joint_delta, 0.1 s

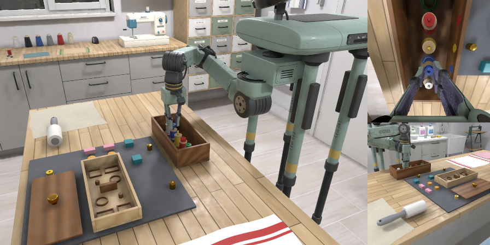R joints 88 104 -64 134 -64 100 -39, 516 -101 79, 0 -7 -100, 100 0 0, 19. Torso joints 618. Base. Camera 871 841 585, -35 -82 -45, -92 39 0

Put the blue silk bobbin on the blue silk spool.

R500496494505493496502494 B500500500
